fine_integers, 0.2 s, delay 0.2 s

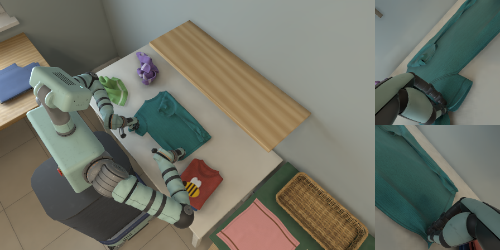R 397 -205 14, 2 0 -100, 100 0 2, 0, tips 11 34 105, 18 39 104, 4 43 105. L 324 93 13, 3 0 -100, -100 -7 -3, 0, tips 13 -37 103, 18 -45 105, 2 -42 103. Base. Camera 66 -651 1276, 34 39 -86, 76 -65 0
39671,-20484,1365,22069,22154,270,0,1106,3379,10474,1784,3852,10428,400,4258,10529,32355,9338,1277,-22883,21243,-322,0,1288,-3699,10252,1784,-4547,10488,176,-4152,10274,0,0,0

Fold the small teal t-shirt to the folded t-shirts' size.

40624,-20623,2089,22285,22376,-286,0,1826,7039,8230,1421,1697,9127,422,2938,9729,34298,9307,3170,-22534,21553,973,0,1804,-6636,8453,1586,-2247,9238,385,-3397,9894,11,-3,1
